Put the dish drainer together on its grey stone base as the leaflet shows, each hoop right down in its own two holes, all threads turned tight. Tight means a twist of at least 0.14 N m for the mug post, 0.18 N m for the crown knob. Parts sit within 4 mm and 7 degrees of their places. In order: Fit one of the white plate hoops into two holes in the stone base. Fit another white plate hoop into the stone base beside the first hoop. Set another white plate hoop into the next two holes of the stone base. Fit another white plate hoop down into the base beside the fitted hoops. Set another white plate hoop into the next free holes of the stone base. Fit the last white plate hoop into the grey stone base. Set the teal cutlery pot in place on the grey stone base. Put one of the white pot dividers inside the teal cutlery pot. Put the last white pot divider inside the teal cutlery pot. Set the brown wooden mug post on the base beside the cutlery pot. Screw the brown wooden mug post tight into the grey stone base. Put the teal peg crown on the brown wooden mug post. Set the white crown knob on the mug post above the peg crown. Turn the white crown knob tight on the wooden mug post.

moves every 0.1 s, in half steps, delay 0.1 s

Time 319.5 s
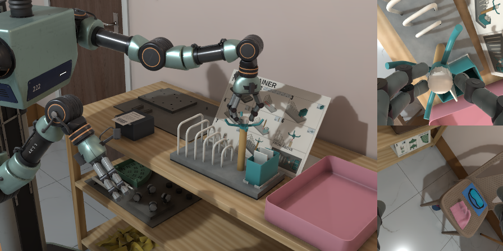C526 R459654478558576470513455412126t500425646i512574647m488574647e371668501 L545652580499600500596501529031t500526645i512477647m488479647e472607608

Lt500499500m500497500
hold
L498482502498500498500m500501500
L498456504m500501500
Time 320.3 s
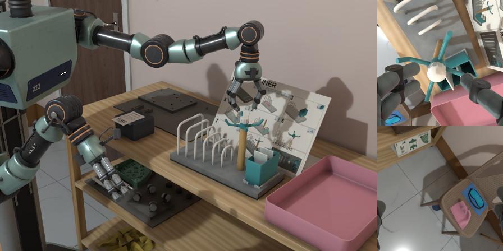C526 R459654478558576470513455412126t500425646i512574647m488574647e371668502 L546641584498599489596505529051t500535645i512466647m488467647e474606612

L510472568463500508500
L509472565463500508500
L507474559463500508500
L508474557465500508500
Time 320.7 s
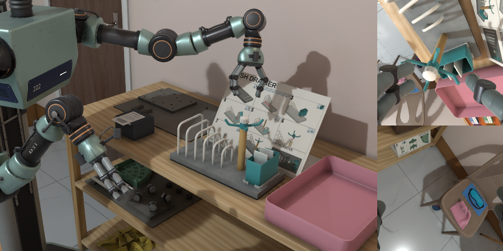C526 R459654478558576470513455412126t500425646i512574647m488574647e371668501 L549635597492593463595518525059t500539645i512462647m488463646e478605628

L507480545473500505500
L501490522488500503500
hold
hold
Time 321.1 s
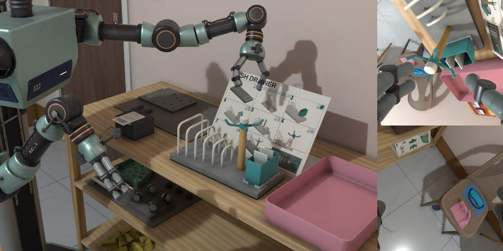C526 R459654479558576470513455412126t500425646i512574647m488574647e371668501 L551632605489585449594526522059t500539645i512462647m488463646e479599637

L494498497
hold
hold
hold
hold
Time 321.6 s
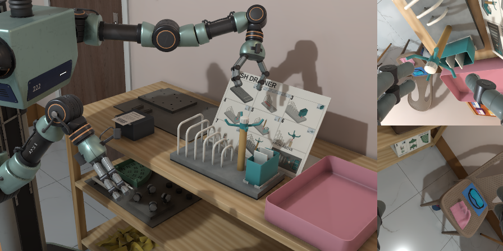C526 R459654479558576470513455412126t500425646i512574647m488574647e371668502 L551632604489585449594525522059t500539645i512462647m488463646e479599637

L494498499
hold
L494498499
hold
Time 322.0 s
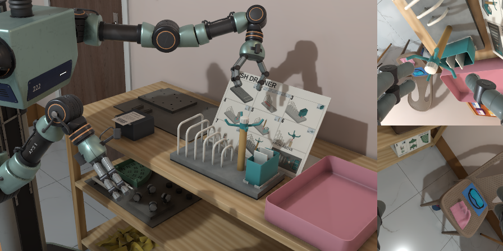C526 R459654478558576470513455412126t500425646i512574647m488574647e371668502 L550632604489585449594525522059t500539645i512462647m488463646e479599637

hold
hold
hold
hold
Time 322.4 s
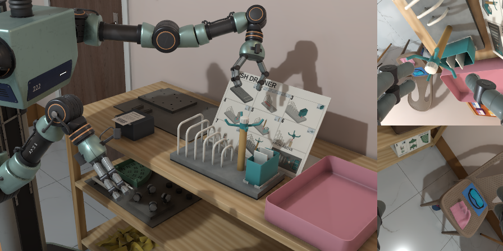C526 R459654478558576470513455412126t500425646i512574647m488574647e371668502 L550632604489585449594525522059t500539645i512462647m488463646e479600637

hold
hold
hold
hold
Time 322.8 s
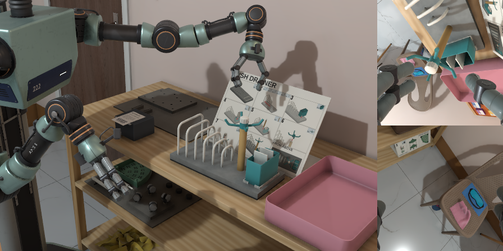C526 R459654478558576470513455412126t500425646i512574647m488574647e371668502 L550632604489585449594525522059t500539645i512462647m488463646e479600637

done
